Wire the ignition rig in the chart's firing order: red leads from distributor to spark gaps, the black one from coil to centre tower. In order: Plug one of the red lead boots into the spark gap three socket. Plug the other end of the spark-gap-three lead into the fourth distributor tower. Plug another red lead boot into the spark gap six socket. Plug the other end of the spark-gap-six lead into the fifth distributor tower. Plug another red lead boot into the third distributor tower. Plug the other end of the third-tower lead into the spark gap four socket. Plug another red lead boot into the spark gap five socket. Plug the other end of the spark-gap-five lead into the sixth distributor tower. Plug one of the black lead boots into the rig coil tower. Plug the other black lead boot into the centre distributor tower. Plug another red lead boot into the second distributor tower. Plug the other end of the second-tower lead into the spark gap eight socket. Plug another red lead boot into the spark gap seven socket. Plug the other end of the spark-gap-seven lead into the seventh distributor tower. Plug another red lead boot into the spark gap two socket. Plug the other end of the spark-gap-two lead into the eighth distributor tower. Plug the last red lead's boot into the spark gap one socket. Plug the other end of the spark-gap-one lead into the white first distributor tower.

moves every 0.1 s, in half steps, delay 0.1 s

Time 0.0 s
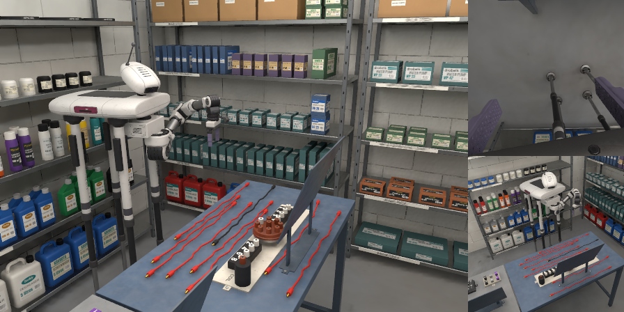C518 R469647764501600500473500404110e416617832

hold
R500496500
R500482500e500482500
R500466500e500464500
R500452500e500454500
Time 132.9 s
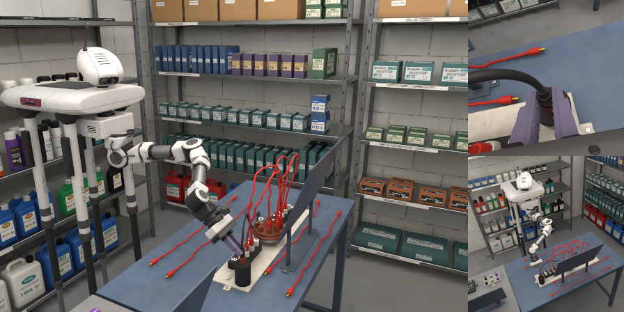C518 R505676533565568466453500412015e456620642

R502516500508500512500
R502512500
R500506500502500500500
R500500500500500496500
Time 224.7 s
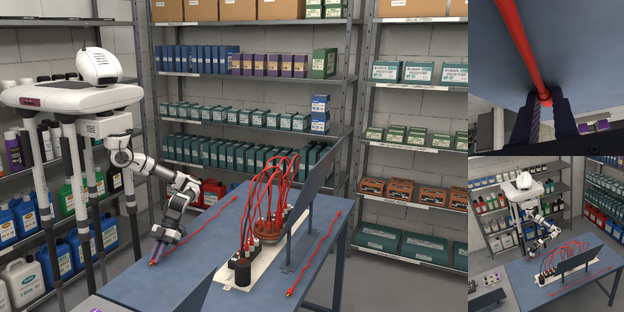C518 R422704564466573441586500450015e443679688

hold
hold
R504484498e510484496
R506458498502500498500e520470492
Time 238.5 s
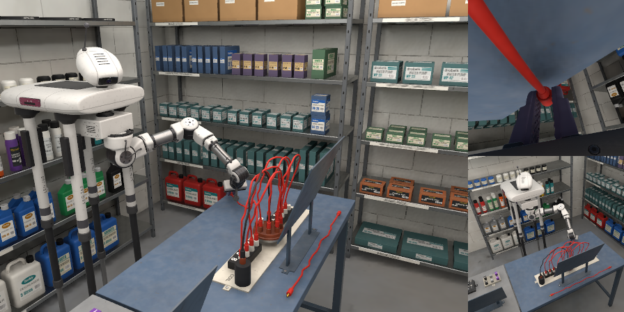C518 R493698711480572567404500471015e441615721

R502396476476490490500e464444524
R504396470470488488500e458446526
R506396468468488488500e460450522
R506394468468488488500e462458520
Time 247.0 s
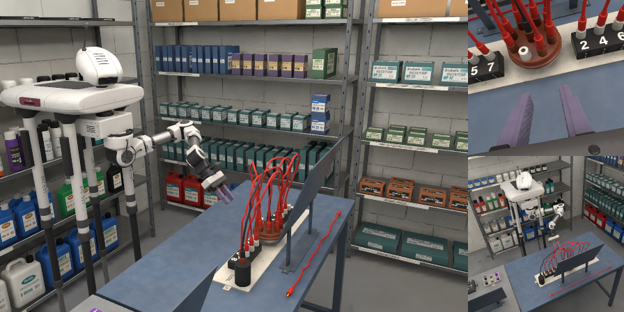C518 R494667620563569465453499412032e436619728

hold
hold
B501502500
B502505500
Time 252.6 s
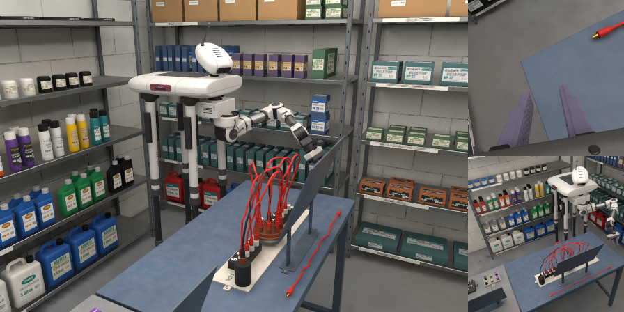C518 R614670707552578466435510425032e559613815

R506510466522528506500e522478452
R506510468522528506500
R506510468522528506500
R506508468522528506500
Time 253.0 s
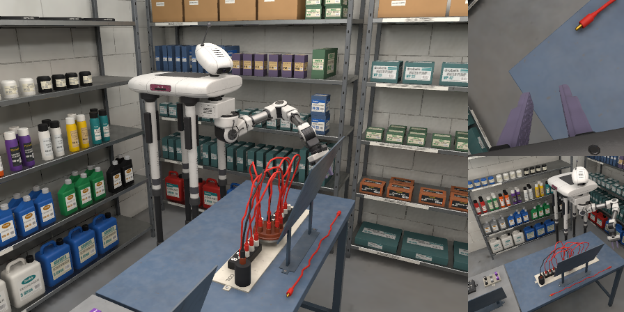C518 R615673699540587470418519445032e565608802

R506508468524528506500
R506510468522530506500
R506510468522530506500e518498444
R508510470522528504500e516494440
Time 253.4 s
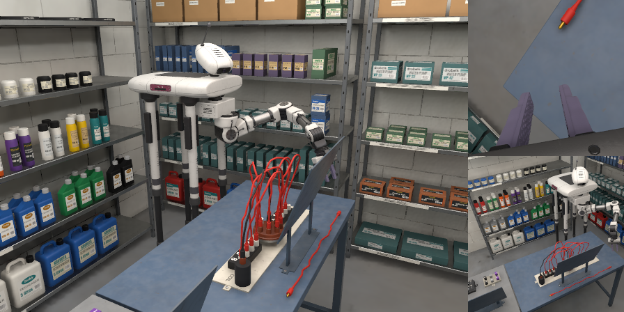C518 R616675693531592476409521465032e569608794

R508508470522528504500
R506508470522528506500
R506510470522528506500
R508510470522528504500
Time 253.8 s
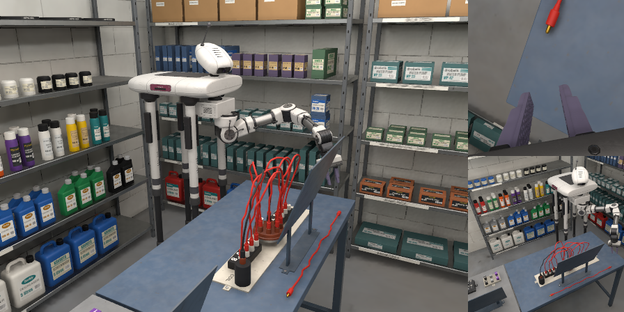C518 R618677686522596486403521489032e573609781

R508508470522528504500
R508506470524528504500
R510508470524528504500
R510510470522528506500
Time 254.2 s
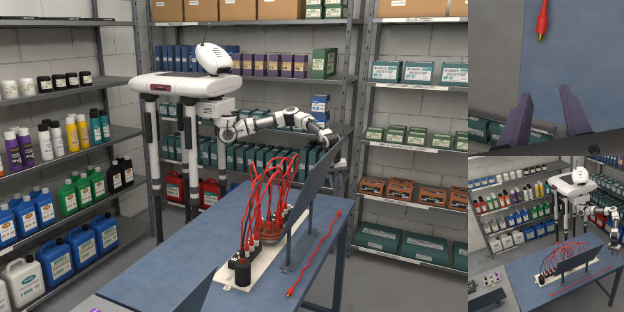C518 R620678680517599499402517513032e575611766

R508508468522528506500e495508424
R506510468522528504500e491506422
R506514464522528504500
R504522460522526504500
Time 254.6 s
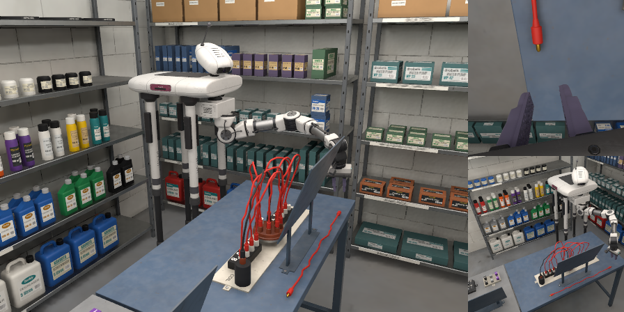C518 R622681672513598514408507538032e574614745

R496536454518522504500
R486550450514518502500
R482552456
R484544468
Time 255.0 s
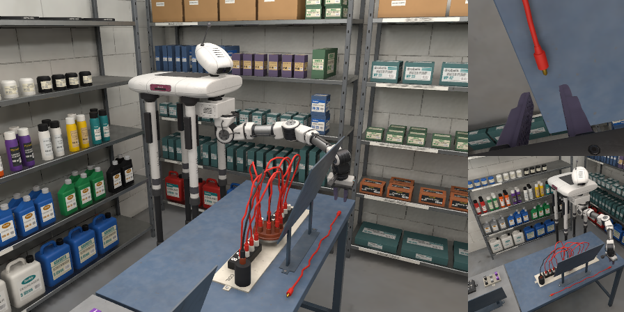C518 R620689663513597522413500550032e571621731

R492526484
R496508494
R500500500500500500500
hold
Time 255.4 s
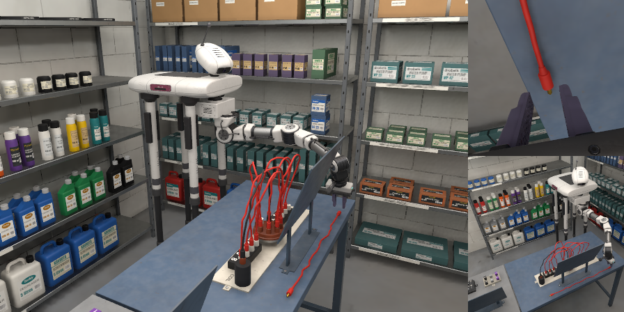C518 R618694660513597522413500550032e569625727

hold
R502518502498498502495
R504536506496496502500e504514508
R506544508494494502500e506514510
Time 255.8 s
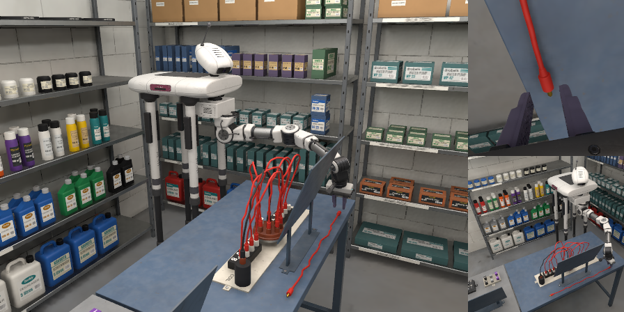C518 R619696660512597522413500549032e569626727

R506540508494494502500
R502534504
R500528502
R500516500
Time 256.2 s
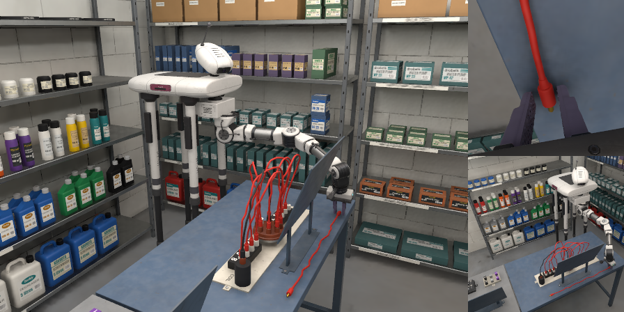C518 R620705662510598519411500546027e570629728

hold
R500506500500500500473
hold
hold
hold
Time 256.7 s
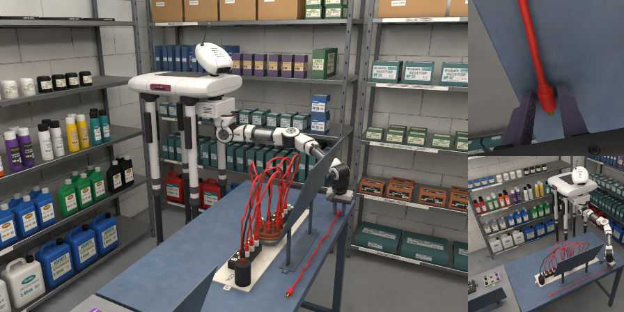C518 R620705662510598519411500546027e570630728

hold
hold
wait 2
R510492516
R520480536
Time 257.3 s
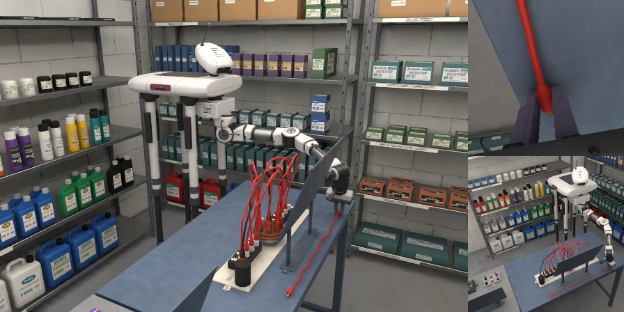C518 R619705662510598519411500546015e570630728

R536480562
R543490582e522482566
R549498590
R547500588
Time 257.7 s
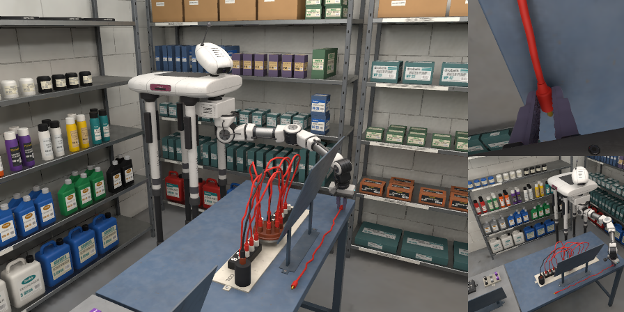C518 R627702677511598519411501546015e575626743

R538502572
R528506552
R516514528
R506520510500500500517e500504504
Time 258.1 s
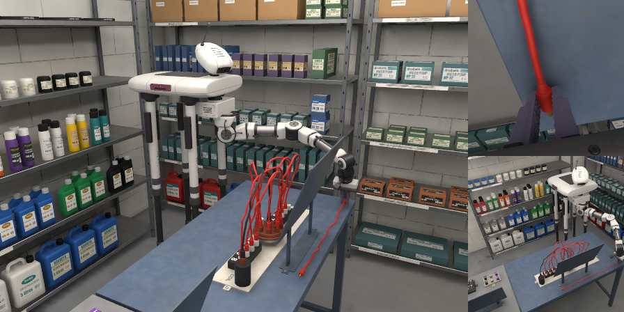C518 R634703690510598519411500546015e576627751

R502514502
R500504500
R500504500
R498502502502500500500
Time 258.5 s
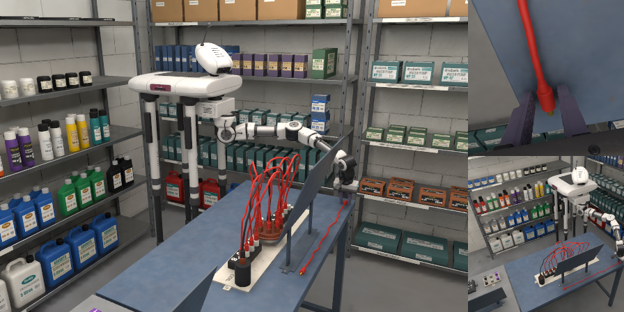C518 R635705691510598519411501546032e577627751

R500486502506500498500
R500468502514502494500
R500464498522502488500
R496474496528502484500
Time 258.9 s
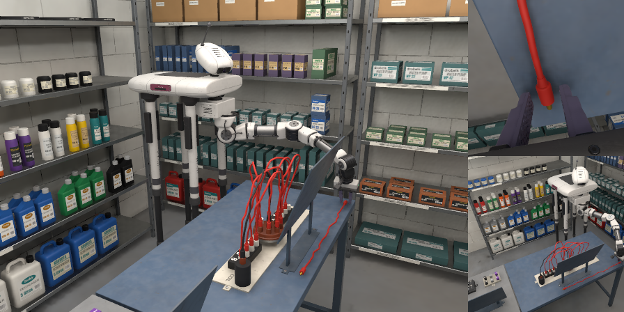C518 R635701691513596525412500547032e576625748

R496482494532502480500
R496486494534502480500
R496490494534504482500e480498436
R496490492532504482500
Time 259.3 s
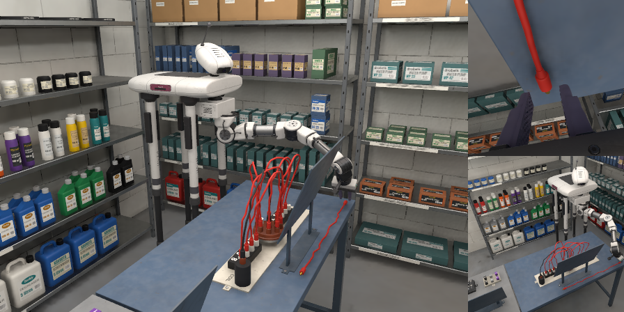C518 R634698690525586544412500548032e574623739

R496488492528502484500
R498492494522502486500
R500496498512500492500
hold
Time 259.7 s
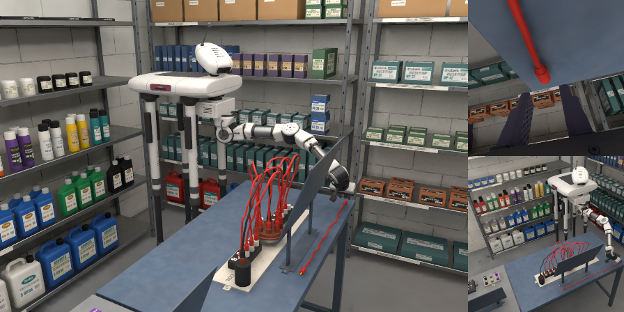C518 R634695689535572560413500550032e570625728

hold
hold
hold
hold
R502516506500498500495
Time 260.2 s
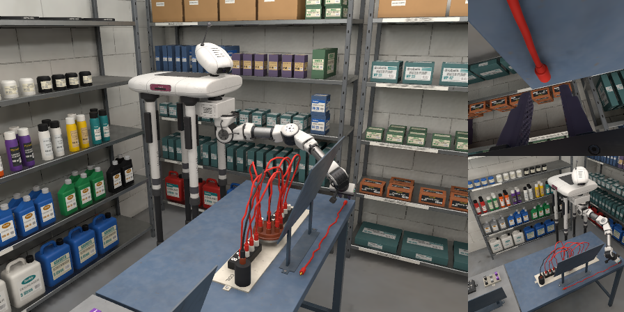C518 R633695689535571561413500550032e570625727

R506530512
R508534512500496500500
R508530510500496500500
R504526506
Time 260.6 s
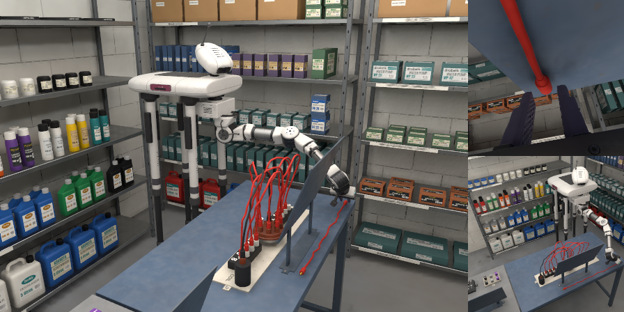C518 R635701691534571562412500547027e570628727

R502522502
R500514500
hold
hold
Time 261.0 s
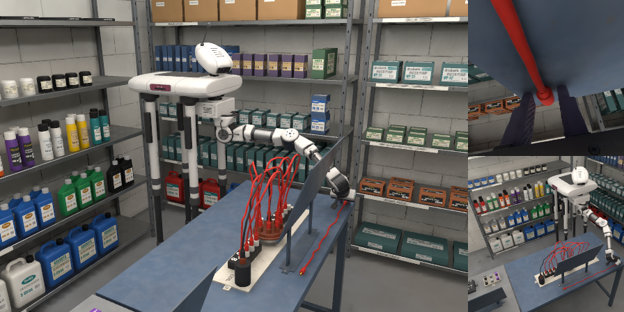C518 R635704691534570562412500547027e570632727

R500506500500500502473
hold
hold
hold
hold
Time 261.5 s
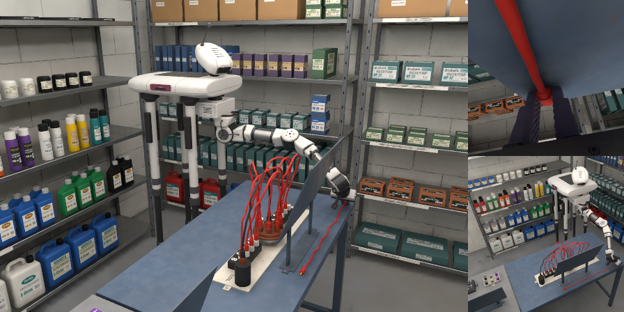C518 R635704691534570562412500547015e569632726

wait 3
R502484510
R506460518e508464522
R512430530500502498500e514440536
R512414540504504498500e512430546
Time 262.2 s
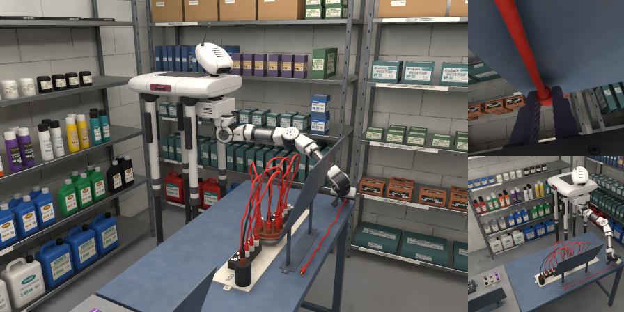C518 R636700693533571562412500547015e570628729

R512404550506508496500e510420558
R510404554510512494500
R510404556512516492500
R506402554512516492500
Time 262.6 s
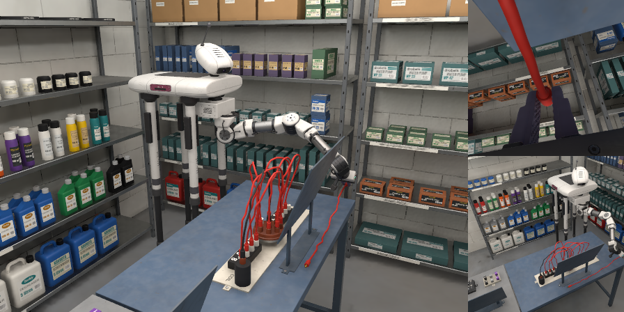C518 R638678704541566563416501554015e572608744

R502400550512516492500e492434566
R498398544510516490500e488438564
R494396538510516490500e486446566
R490394534512518490500e486458566
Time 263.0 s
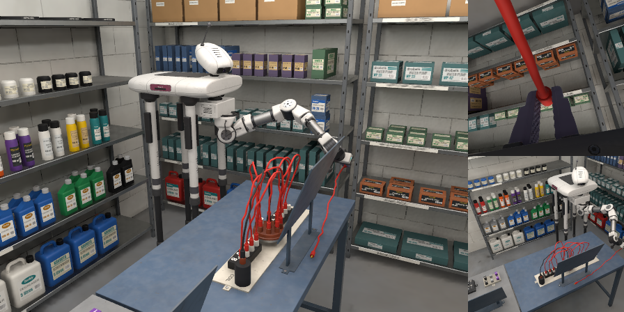C518 R638656715554558562424502565015e569594758

R488394530512518488500e488472568
R488394528510518488500e486474566
R486394526510518488500e486478564
R482392524510518486500e486484562
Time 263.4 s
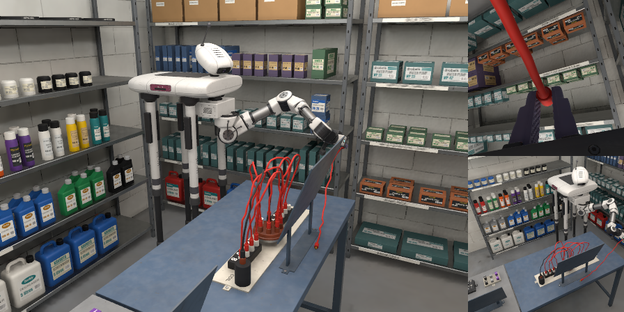C518 R636636720565549558432502574015e567589769

R480394522510518486500e484488558
R480394522510518486500e480484554
R478394520510518488500e480488552
R474394520510518488500e484494550
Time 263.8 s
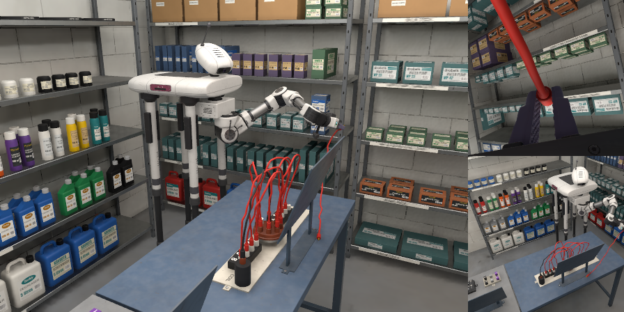C518 R631610726578537550445503583015e562585785

R470396520508518486500e480492548
R466398520508516486500e478490546
R462400518508516488500e478492542
R458400518508516488500e472484542
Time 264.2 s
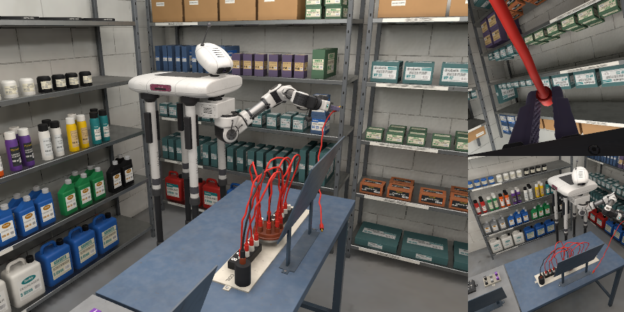C518 R625590729586527543455502589015e558584793

R452402518506516486500e474490538
R446406516506516486500e482498534
R442410516504514488500
R440410516504514488500
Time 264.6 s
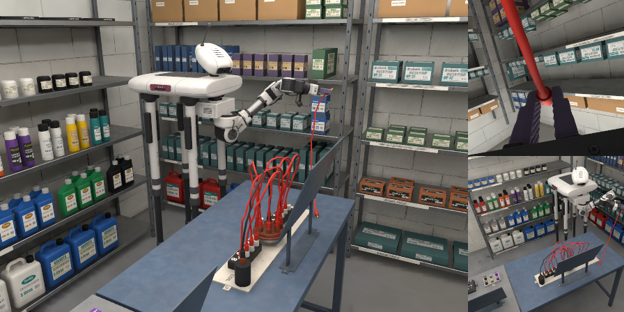C518 R613567733594516531468501595015e552581803

R434412514504514488500
R432414514504514488500e482494518
R434416512504514488500e496502508
R438418512502514488500e492496506
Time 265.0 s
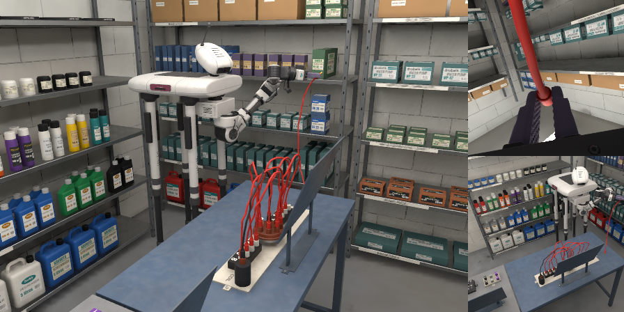C518 R598548736597507521479501598015e547580807

R444428512502512490500e492494502
R452442512502508492500e496496498
R474468506
R494490500500502498500
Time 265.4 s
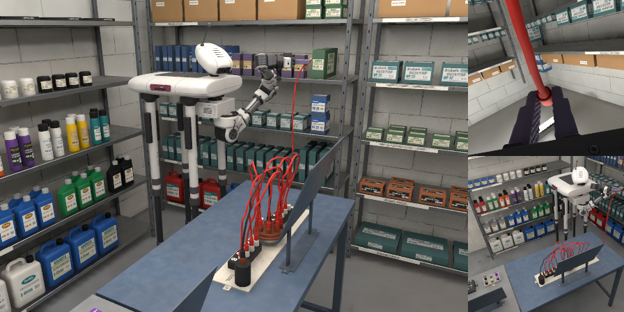C518 R587533739599500514486500599015e546578807

hold
R500500500
hold
hold
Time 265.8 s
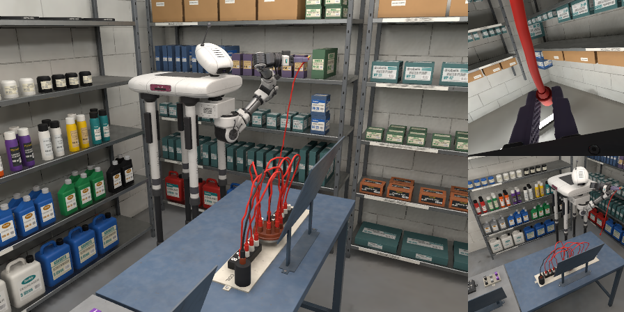C518 R587533739599500513487500599015e546579807

Re514508490
Re524514484
hold
hold
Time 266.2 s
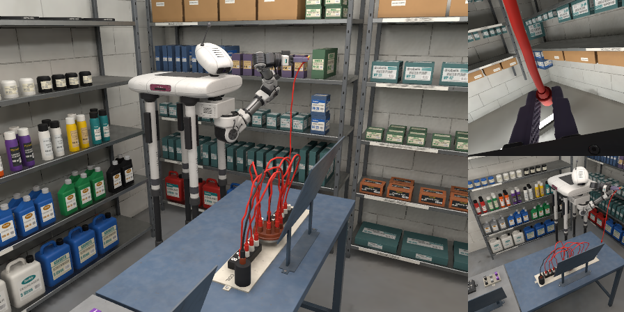C518 R587533739599500513487500599015e549581805

hold
R500498500
B499498500
B498496500
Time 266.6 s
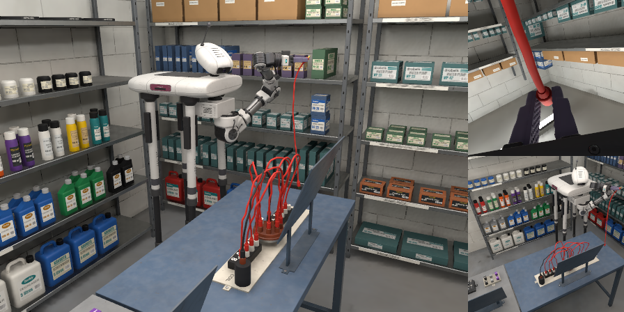C518 R587533739599500513487500599015e549580805

B497493500
B496489500
B494486500
B492483500
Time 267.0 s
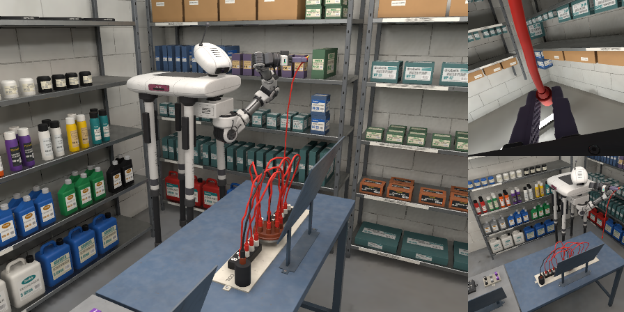C518 R584533736599500513487500599015e545580802

B491480500
B490477500
B489475500
B488472500
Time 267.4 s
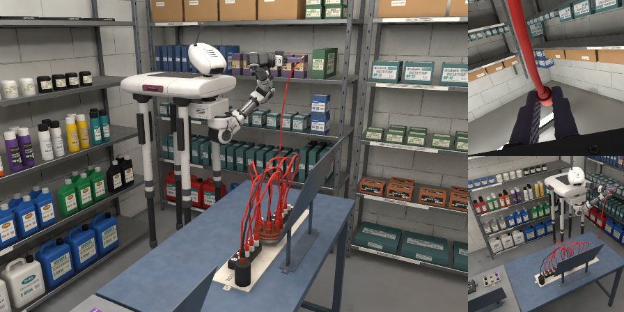C518 R576533730599500513487500599015e537580795

B487469500
B486467500
B485465500
B484463500
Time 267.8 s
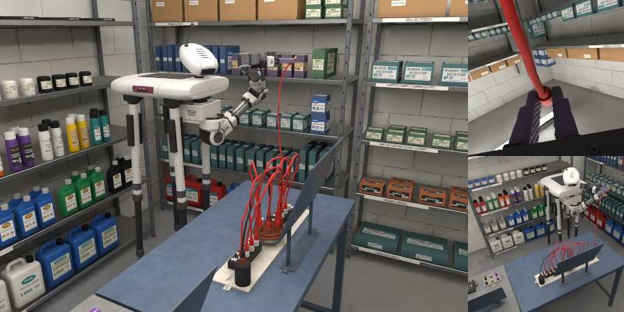C518 R565533720599500513487500599015e526580786

B483461500
B482460500
B482458500
B481457500
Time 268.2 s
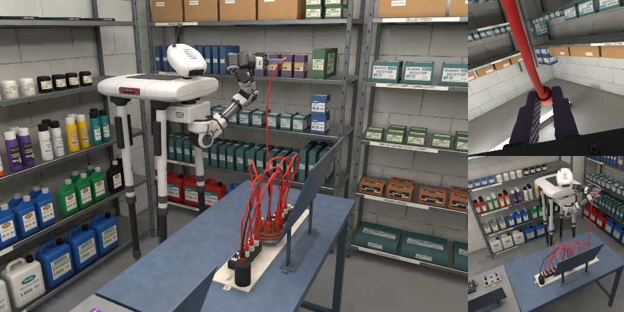C518 R551533709599500513487500599015e511580774

B481456500
B481455500
B480454501
B480454501
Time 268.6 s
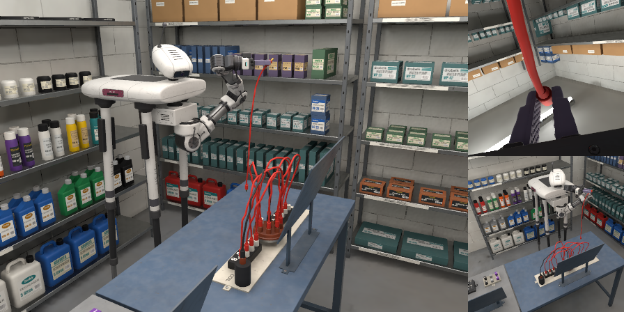C518 R537533698599500513487500599015e499580764

B480454500
B480455500
B480455500
B481455500
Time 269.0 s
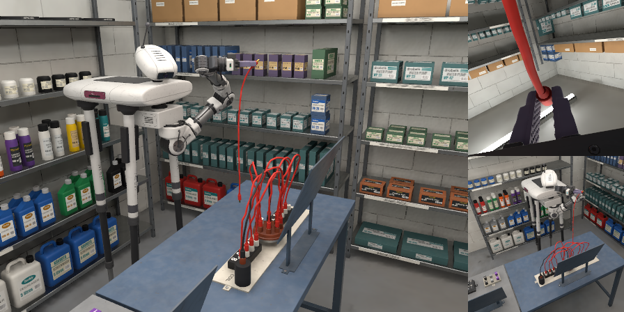C518 R520533684599500513487500599015e482580751

B481456500
B481457500
B482458500
B483460500
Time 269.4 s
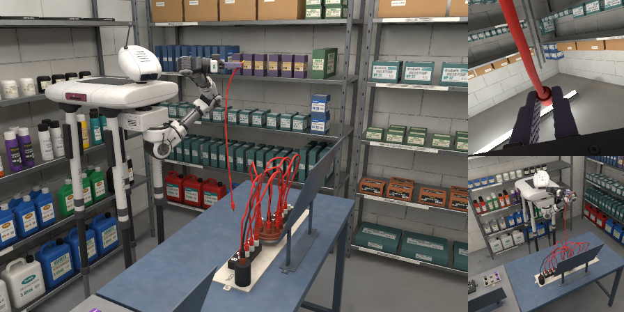C518 R502533669599500513487500599015e462580734

B483462500
B484463500
B485465500
B486467500
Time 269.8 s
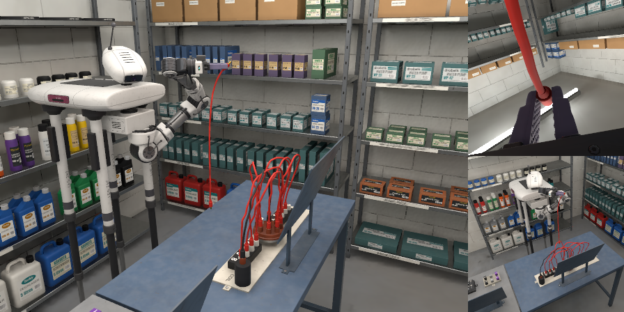C518 R490533660599500513487500599015e452580726

B487470500
B488473500
B489475500
B490478500
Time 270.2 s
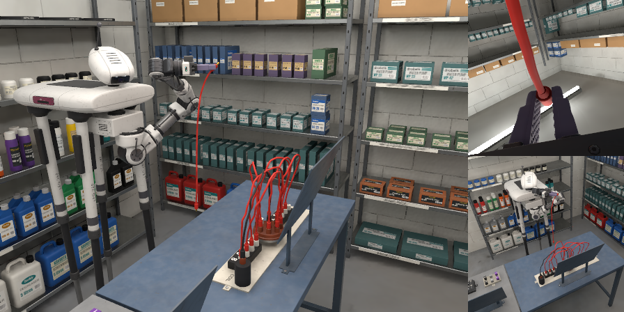C518 R477533649599500513487500599015e438580715

B492481500
B493484500
B494487500
B496490500
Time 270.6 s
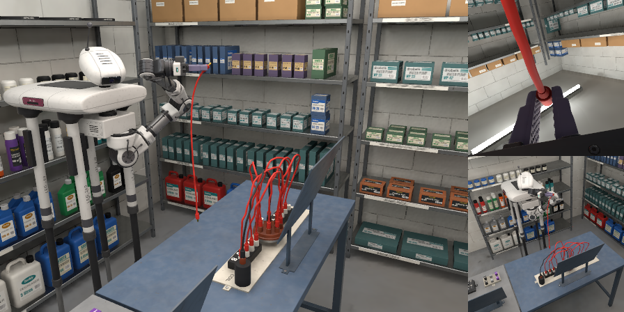C518 R471533644599500513487500599015e433580711

B497493500
B498496500
hold
hold
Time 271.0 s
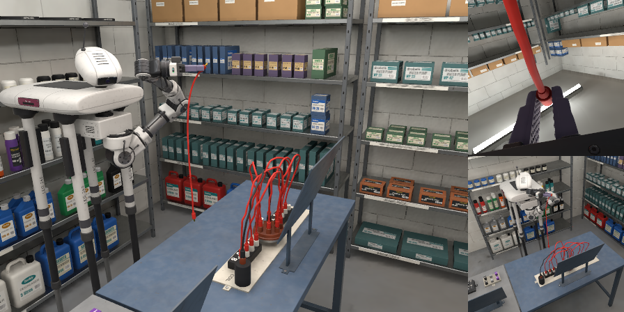C518 R468533642599500513487500599015e431580709

hold
hold
hold
hold
